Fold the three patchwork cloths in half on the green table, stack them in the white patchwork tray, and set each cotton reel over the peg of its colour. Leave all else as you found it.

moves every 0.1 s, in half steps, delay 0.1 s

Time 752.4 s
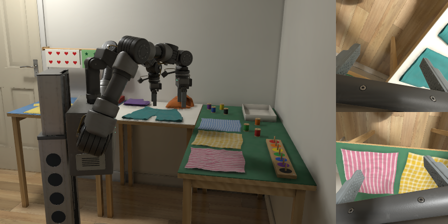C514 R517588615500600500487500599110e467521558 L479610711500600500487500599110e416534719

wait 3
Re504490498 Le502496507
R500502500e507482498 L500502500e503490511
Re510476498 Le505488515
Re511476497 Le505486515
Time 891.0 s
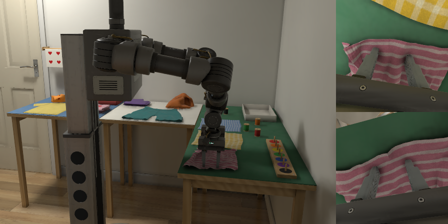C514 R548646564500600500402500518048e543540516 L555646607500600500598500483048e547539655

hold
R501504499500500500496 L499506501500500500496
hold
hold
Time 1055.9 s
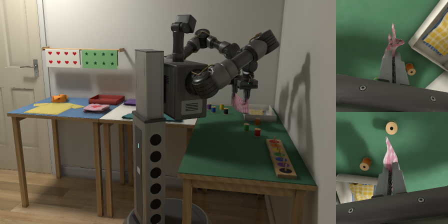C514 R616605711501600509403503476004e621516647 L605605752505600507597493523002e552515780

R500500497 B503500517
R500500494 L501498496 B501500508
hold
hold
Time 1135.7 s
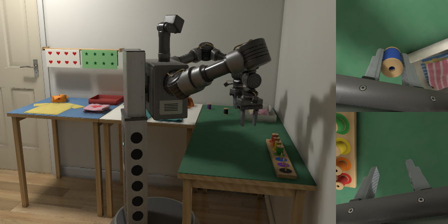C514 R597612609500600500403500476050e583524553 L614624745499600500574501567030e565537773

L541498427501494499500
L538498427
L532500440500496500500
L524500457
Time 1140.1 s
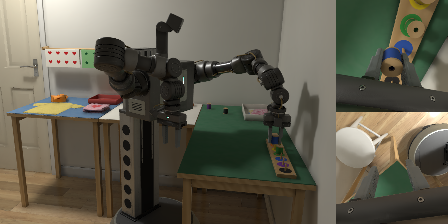C514 R505612540500600500424500565050e451524517 L623625582499600500598501482030e605542639

L537520479
L523518486500500497500
L510512495
hold
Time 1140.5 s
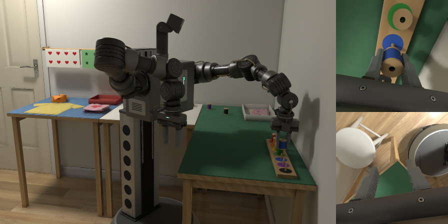C514 R505612540500600500424500565050e451524517 L628629578500600500598500482030e601547634

hold
L500500500
hold
hold
hold
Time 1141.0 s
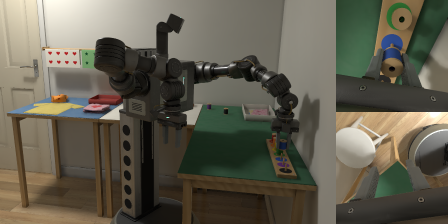C514 R505612540500600500424500565050e451524517 L628629578500600500598500482030e601547634

L500504500
L501508501
L501512501
L500512500
L500512500501502501500
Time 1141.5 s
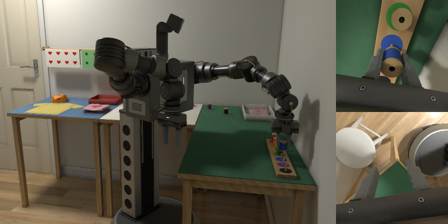C514 R505612540500600500424500565050e451524517 L629631579500600500598500482030e601548634

L500512500
L500512500
L500512500
L500514500
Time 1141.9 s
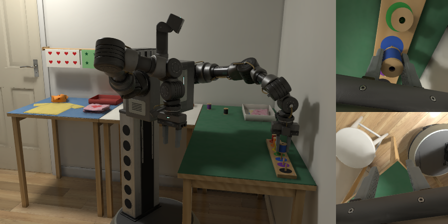C514 R505612539500600500424500565050e451524517 L629633578500600501598500481030e600550633

L501514501
L501514501
L500512500
L500512500
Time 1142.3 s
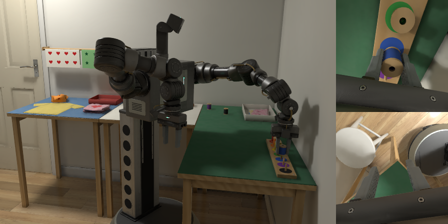C514 R505612540500600500424500565050e451524517 L629635578500600501598500482030e600552633

L500512500
L500512500
L499512501
L499514501
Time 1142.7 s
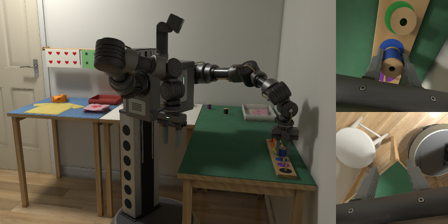C514 R505612540500600500424500565050e451524517 L629638578500600501598500482030e601554632

L500514500
L500512500
L500510500
L500508500
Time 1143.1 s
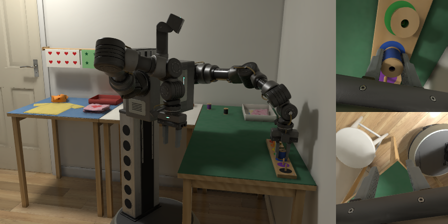C514 R505612540500600500424500565050e451524517 L629641578500600501598500482030e601555632

L500506500
hold
hold
L500502500500500500519
hold
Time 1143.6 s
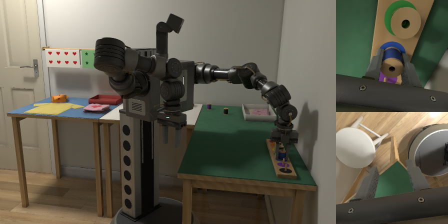C514 R505612540500600500424500565050e451524517 L629641578500600500598500482030e601556632

hold
L500496503
L500480503
L500460503
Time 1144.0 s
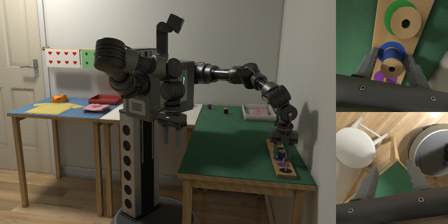C514 R505612540500600500424500565050e451524517 L629641578500600501598500482049e601555633

L500438500
L500424503
L501424520
L504438541500502500500e534438555
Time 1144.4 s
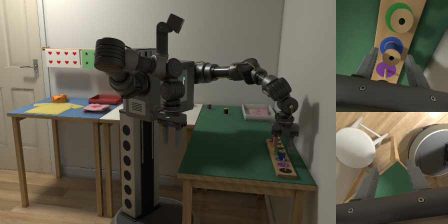C514 R505612540500600500424500565050e451524517 L629629579500600500598500482049e602546635

L508464566499504501500e556446579
L510484582499506501500
L511498587499506501500
L511500587500506500500
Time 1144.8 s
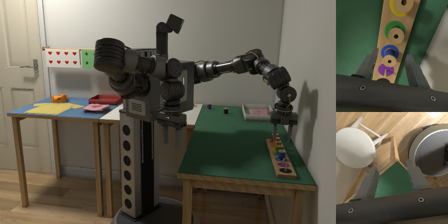C514 R505612540500600500424500565050e451524517 L630623589500600500598500479049e610539647

L511502587501506501500
L511500587501506501500
L511500587500506500500
L511500587500506500500
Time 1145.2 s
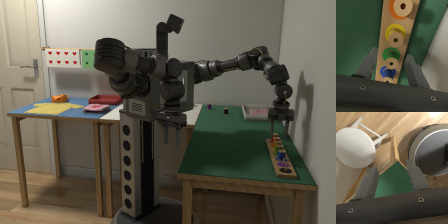C514 R505612540500600500424500565050e451524517 L633623608500600500597500475049e621536668

L511502587500506500500
L511500587500506500500e520490582
L509500586501506501500e516490581
L509500589e513492581
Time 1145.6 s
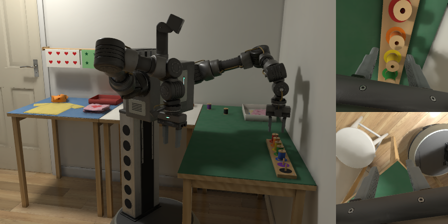C514 R505612540500600500424500565050e451524517 L634623622500600499596500472049e625535680

L511502587500504500500
L512504589500506500500
L512506589
L511508587
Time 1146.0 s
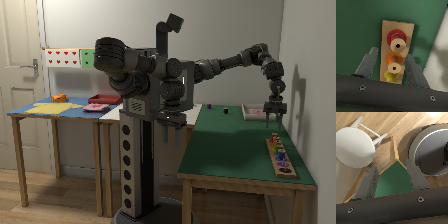C514 R505612540500600500424500565050e451524517 L637624641500600499595500468049e628535701

L509510586
L509510583
L508508569e494506561
L507506549
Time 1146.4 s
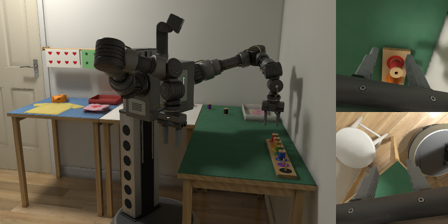C514 R505612540500600500424500565050e451524517 L639626655500600499595500468049e628537713

L503504527
hold
hold
hold
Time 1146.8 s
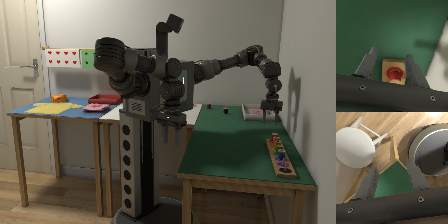C514 R505612540500600500424500565050e451524517 L640626662500600499595500468049e628538719

B500500502
B500500508
B500500517
B500500528
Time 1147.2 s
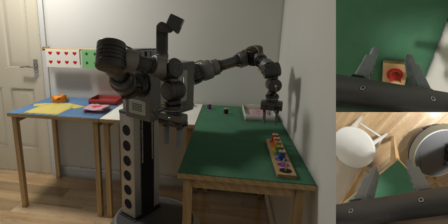C514 R507612540500600500422500563050e454524517 L640626665500600500595500470049e626538721

L500500503 B500500537
R503498503 B500500545
L500500503 B500500553
R501500501 B500500561
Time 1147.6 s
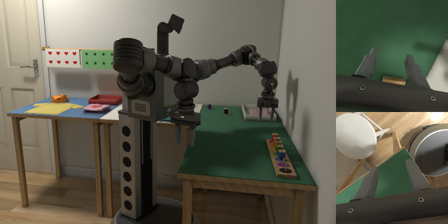C514 R521612543500600500416500555050e467524515 L639626682500600500598500480049e621538734

L500500503 B500500567
R501500501 B500500571
B500500576
B500500580
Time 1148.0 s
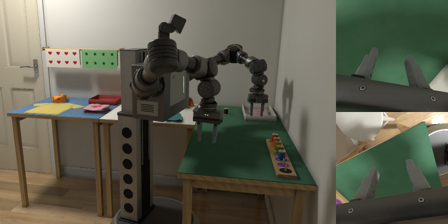C514 R547612555500600500406500534050e504524516 L631626717500600500600500502049e600538766

L499500501500498500500 B500500584
L499500501 B500500586
B500500585
B500500584
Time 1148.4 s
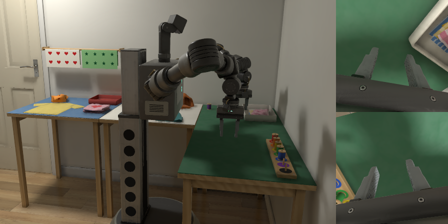C514 R569612572500600500401500513050e532524522 L616627748500600499597500525049e579538786

B500500582
B500500579
B500500575
B500500571
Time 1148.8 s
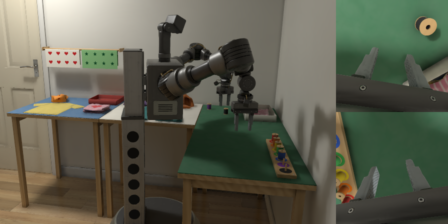C514 R590612597500600500401500487050e571524543 L590627779500600499587500549049e540538808

B500500565
L501498499 B500500558
B500500551
B500500542
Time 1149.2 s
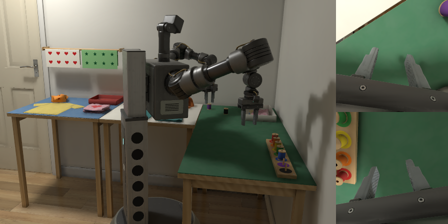C514 R600612617500600500405500470050e590524560 L568626796500600499577500563049e514538816

L501500499 B500500533
R500500497 B500500524
L501500499500502500500 B500500515
R498500496 L503498497
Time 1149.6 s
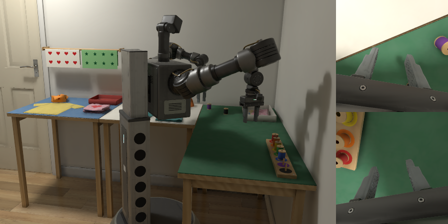C514 R603612626500600499407500463050e597524567 L558626802500600499573500569049e504538818

hold
hold
hold
hold
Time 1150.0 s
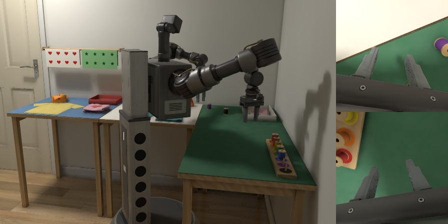C514 R603612626500600500407500463050e598524568 L558626802500600499573500569049e502538818

L505502507
L511502515
L518504524
L522506530
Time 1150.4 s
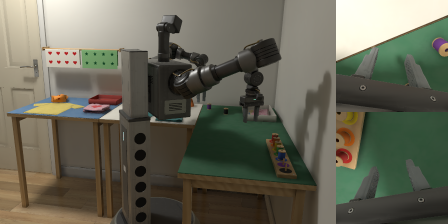C514 R603612626500600500407500463050e598524568 L560627805500600499573500569049e503538818

L525506533500502500500
L525506535
L526506534
L526506534
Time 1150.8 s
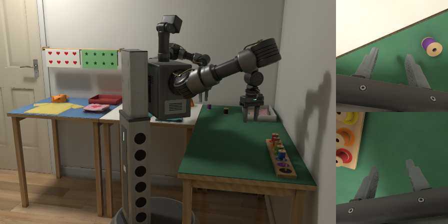C514 R603612626500600500407500463050e598524568 L565628811500600499573501568049e507539817

L525506533
L525506535
L525506535503502500500
L526506534
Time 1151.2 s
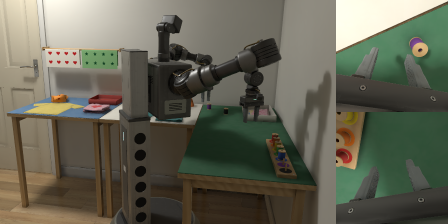C514 R603612626500600500407500463050e598524568 L570629818500600499574500568049e512540815

L525506533
L525506533
L523508534
L523512531500502500500
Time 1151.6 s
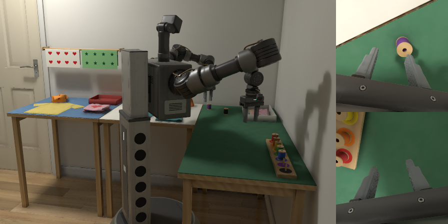C514 R603612626500600500407500463050e598524568 L575630824500600500574500567049e517542813

L518522524
L512532516
L505540507
L500542503
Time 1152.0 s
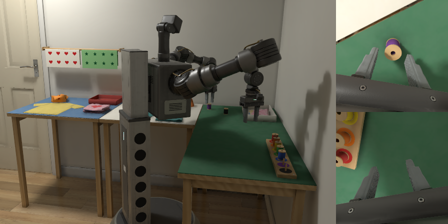C514 R603612626500600500407500463050e598524568 L577635827500600500575500567049e521545812

L500542500
L500540500
L500534500
L500524500
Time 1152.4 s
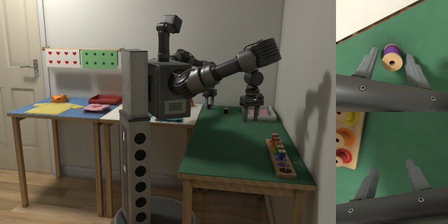C514 R603612626500600500407500463050e598524568 L577644827500600500575500567049e522551812

L500512500
hold
hold
L500500500500500500472
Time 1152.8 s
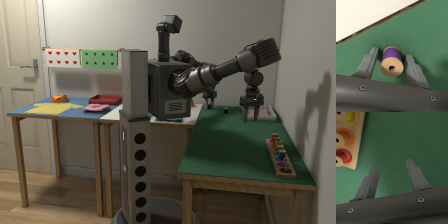C514 R603612626500600500407500463050e598524568 L577645827500600500575500567049e522552812

hold
hold
hold
hold
